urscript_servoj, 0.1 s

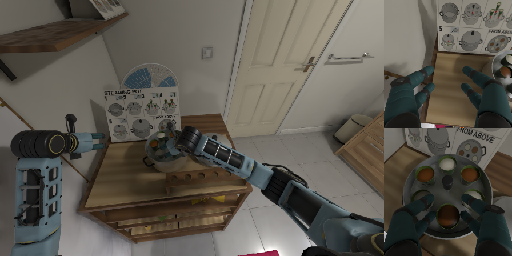R joints 42 19 -55 99 -154 74 -58, 556 -2 142, 55 27 -79, 44 -90 0, 48, tips 19 -32 131, 19 32 131, -19 32 131, -19 -32 131. L joints 18 18 1 119 17 -94 98, 558 292 234, 67 1 -74, 1 -100 0, 51, tips 18 34 131, 19 -34 131, -19 -34 131, -19 34 131. Torso joints 802. Base. Camera 135 -14 652, 71 -13 -69, -18 -98 0
servoj([0.7305, 0.3369, -0.9624, 1.7339, -2.6934, 1.2996, -1.0054]) # right
rq_move(145) # right
set_thumb([0.019, -0.032, 0.131]) # right
set_index([0.019, 0.032, 0.131]) # right
set_middle([-0.019, 0.032, 0.131]) # right
set_ring([-0.019, -0.032, 0.131]) # right
servoj([0.3226, 0.3193, 0.0216, 2.0776, 0.2939, -1.6459, 1.7091]) # left
rq_move(138) # left
set_thumb([0.018, 0.034, 0.131]) # left
set_index([0.019, -0.034, 0.131]) # left
set_middle([-0.019, -0.034, 0.131]) # left
set_ring([-0.019, 0.034, 0.131]) # left
set_torso([0.802])
set_base([0.000, 0.000, 0.0000])

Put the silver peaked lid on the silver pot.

servoj([0.7678, 0.3404, -0.9396, 1.7691, -2.6563, 1.3596, -1.0077]) # right
set_thumb([0.019, -0.032, 0.132]) # right
set_index([0.019, 0.033, 0.131]) # right
set_ring([-0.019, -0.031, 0.131]) # right
rq_move(136) # left
set_base([0.000, 0.000, 0.0001])
